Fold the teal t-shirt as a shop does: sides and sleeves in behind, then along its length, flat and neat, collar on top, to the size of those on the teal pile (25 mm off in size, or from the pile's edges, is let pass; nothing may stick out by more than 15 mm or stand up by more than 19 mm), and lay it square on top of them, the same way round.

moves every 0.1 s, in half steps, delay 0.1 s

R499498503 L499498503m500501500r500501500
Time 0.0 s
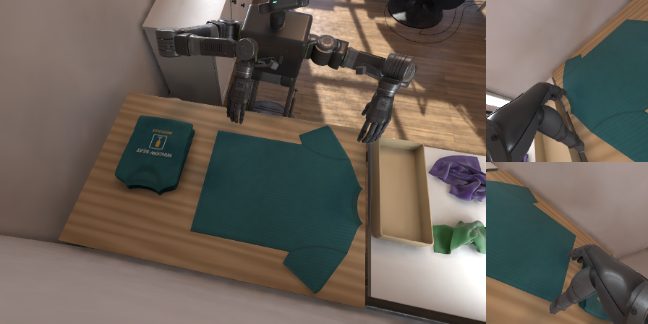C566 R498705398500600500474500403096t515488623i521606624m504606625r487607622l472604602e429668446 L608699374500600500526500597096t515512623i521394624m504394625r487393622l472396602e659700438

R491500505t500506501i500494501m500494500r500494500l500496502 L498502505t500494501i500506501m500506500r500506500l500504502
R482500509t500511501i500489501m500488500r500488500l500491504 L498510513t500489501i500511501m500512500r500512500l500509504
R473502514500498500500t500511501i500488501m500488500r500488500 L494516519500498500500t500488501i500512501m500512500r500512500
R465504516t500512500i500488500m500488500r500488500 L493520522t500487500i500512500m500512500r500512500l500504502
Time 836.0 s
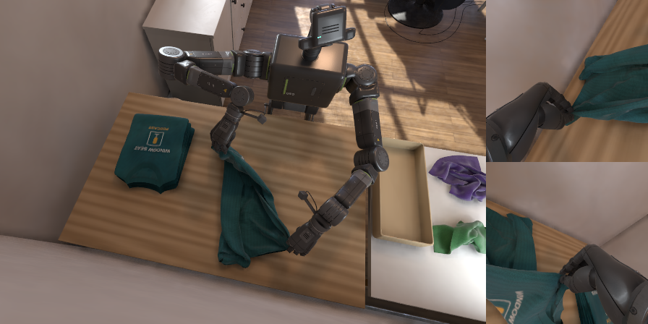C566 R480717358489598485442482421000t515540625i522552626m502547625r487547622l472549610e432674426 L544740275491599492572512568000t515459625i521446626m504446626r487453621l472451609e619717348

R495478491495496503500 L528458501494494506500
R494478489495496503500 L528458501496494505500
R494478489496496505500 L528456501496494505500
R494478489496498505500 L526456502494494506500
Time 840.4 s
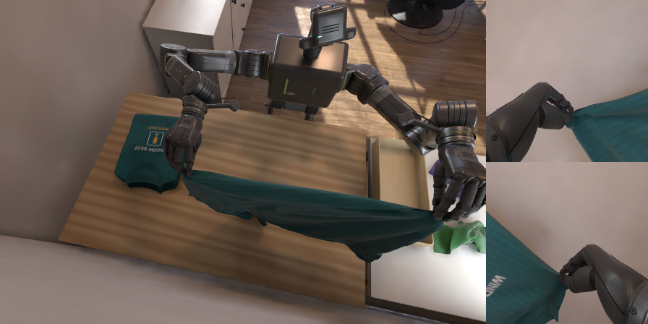C566 R463650310486570430485429431000t515540624i522552626m502547625r487547622l472549610e436666423 L598625279479558421515582556000t514458624i521445627m504446626r487453621l472451609e649683354

R496466484492494502500 L509456504490496503500
R498478492494496501500 L506470503
hold
hold
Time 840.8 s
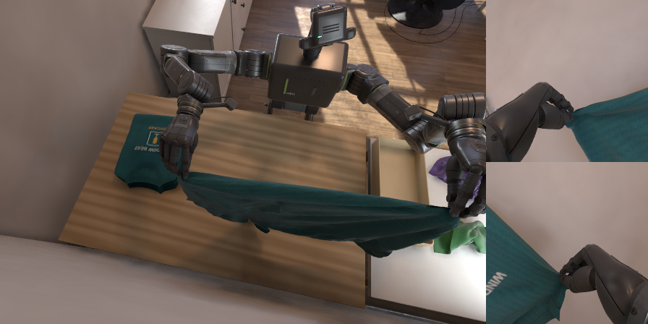C566 R462644307488566426489425435000t515540624i522552626m502547625r487547622l472549610e437665421 L600618278480554418513584552000t514458624i521445627m504446626r487453621l472451609e647679354

R501498502
L502498504
hold
hold
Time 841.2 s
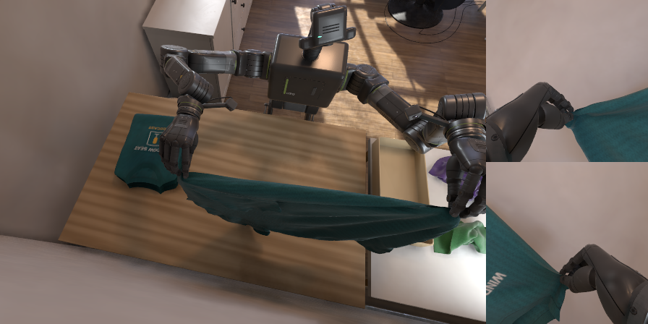C566 R462644306488566426488425435000t515540624i522552626m502547625r487547622l472549610e437666421 L600618278480553418513585552000t514458624i521445627m504446626r487453621l472451609e647679354

hold
hold
hold
hold
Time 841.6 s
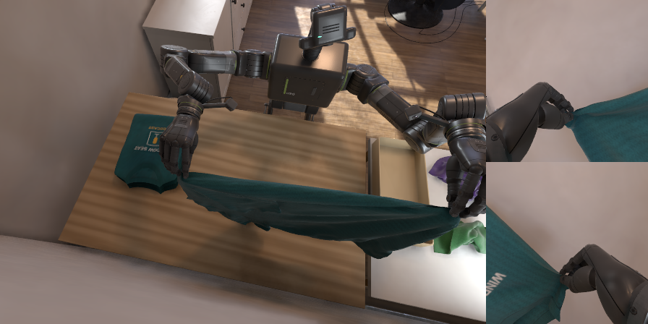C566 R462644306488566426488425435000t515540624i522552626m502547625r487547622l472549610e437666421 L600618278480553418513584552000t514458624i521445627m504446626r487453621l472451609e647680354

hold
hold
hold
hold
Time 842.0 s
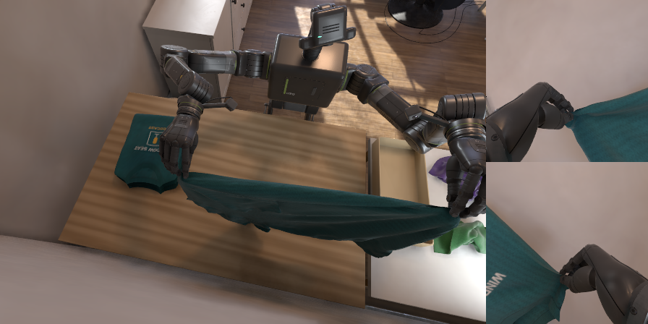C566 R462644306488566426488425435000t515540624i522552626m502547625r487547622l472549610e437666421 L600618278480553418513584552000t514458624i521445627m504446626r487453621l472451609e647680354

hold
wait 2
R496490497498500501500 L496490497496498502500
R491484491 L494484492
R486480487496500502500 L491480487496498500500
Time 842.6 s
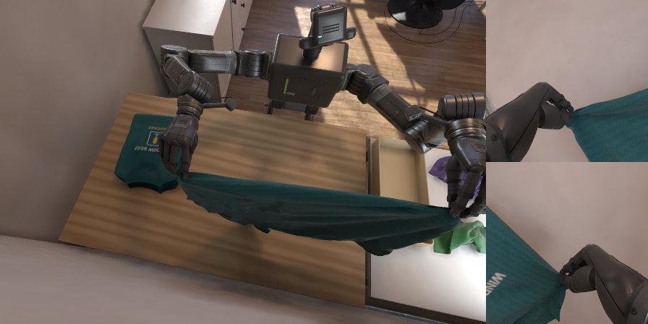C566 R462644306488566426488425435000t515540624i522552626m502547625r487547622l472549610e437665421 L600617278480553417512585551000t514458624i521445627m504446626r487453621l472451609e646679354

R484480483494500501500 L489480483494498501500e488486499
R485478481492500502500 L487480480492498502500e482488496
R484478479492500502500e510492488 L488478477492498502500e477488494
R483480477492500502500 L487480475492498502500
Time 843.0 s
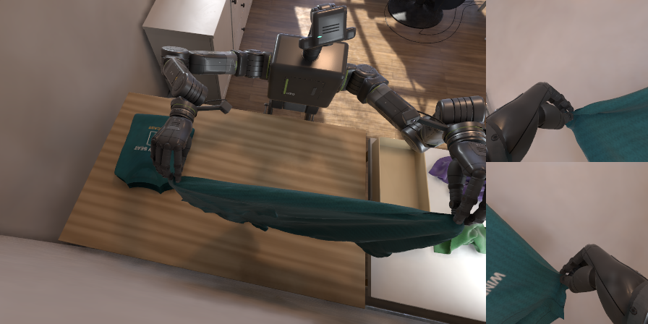C566 R458639301487563423489422438000t515540624i522552626m502548625r487547622l472549610e439664418 L596613273481549415510587548000t514458624i521445627m504446626r487453621l472451609e642676353

R484484474491500500500 L488484473492496502500
R485492472491500500500 L487492471491498500500
R483496468489500501500 L489496467489498501500
R485498467488500502500 L491500466490498503500
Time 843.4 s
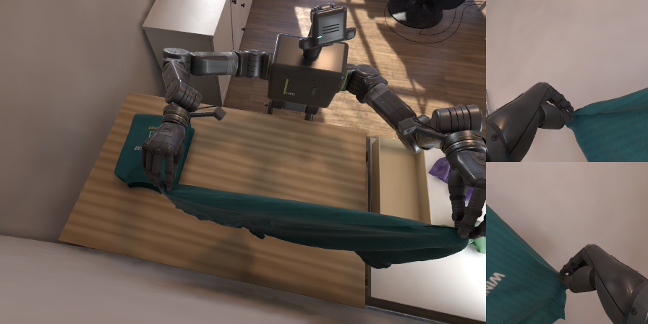C566 R455637296487559420490419442000t515540624i522552626m502548625r487547622l472549610e440664415 L594610267482544412509590543000t514458624i521445627m504445626r487453621l472451609e638675352

R488498468488500502500 L491500466490500503500
R489500470488502502500 L490500469490500503500
R489502470488502502500m503490495 L493500470490500503500
R492502472488500504500 L492502472490500503500
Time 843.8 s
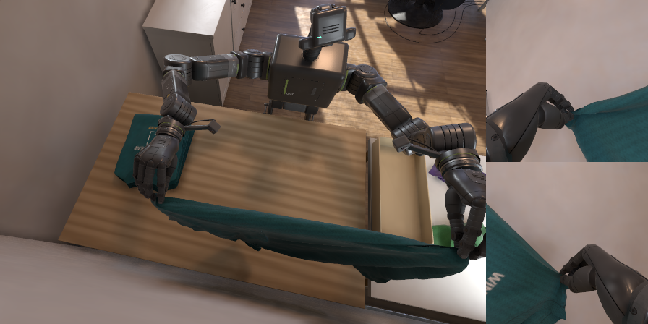C566 R452637288486552415491414449000t515540624i522552626m502548625r487547622l472549610e442667410 L591611259481538409507593537000t514458624i521445627m504445626r487453621l472451609e633676350

R491502475490500503500 L494502476492500502500
R493500479492500502500 L496502480494500501500
R495500482494500501500 L498502483494500501500
R497500490496500500500 L500502491
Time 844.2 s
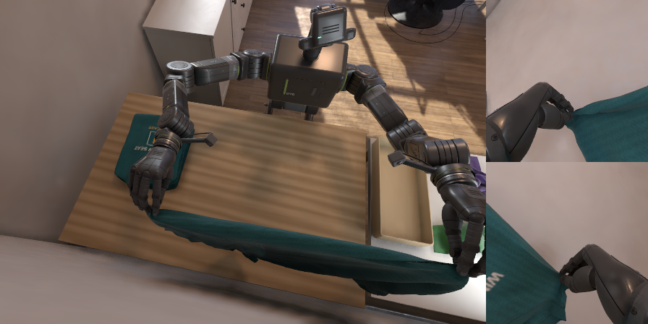C566 R450638281486545412492411455000t515540624i522552626m502547625r487547622l472549610e443670405 L589611253481533407506595532000t514458624i521445627m504445626r487453621l472451609e630677350

hold
hold
hold
hold
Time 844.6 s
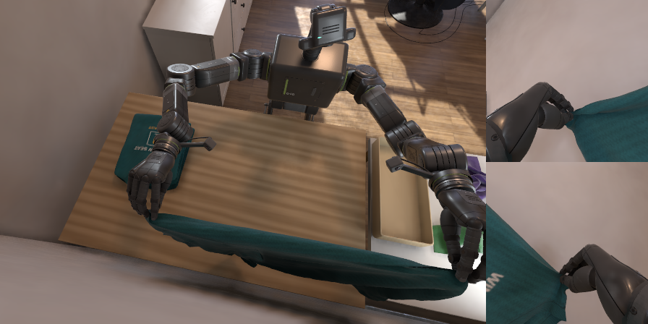C566 R449638280486544411492410457000t515540624i522552626m502547625r487547622l472549610e444671404 L589612251481531407506595530000t514458624i521445627m504445626r487453621l472451609e629677349

hold
hold
hold
hold
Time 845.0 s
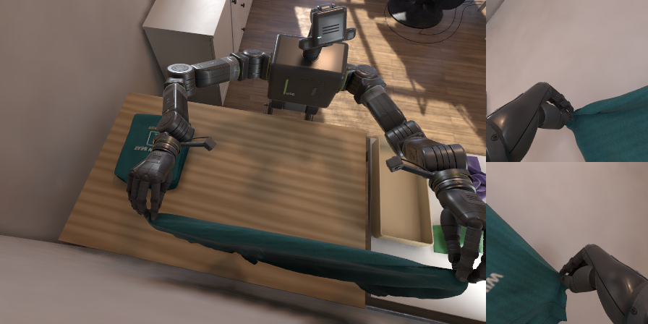C566 R449638280486544411492410457000t515540624i522552626m502547625r487547622l472549610e444671404 L589612251481531407506595530000t514458624i521445627m504445626r487453621l472451609e629677349

hold
hold
hold
hold
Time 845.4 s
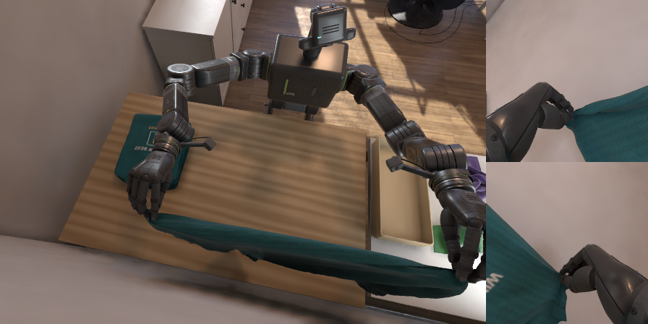C566 R449638280486544411492410457000t515540624i522552626m502547625r487547622l472549610e444671404 L589612252481531407506595530000t514458624i521445627m504445626r487453621l472451609e629677349

R503504510 L505504509502500499500
R504512516503500501500e491498514 L506512515504500498500
R503518519506500499500e490500515 L508516519504500500500
R505516522506500499500e490500515 L507518521504500500500
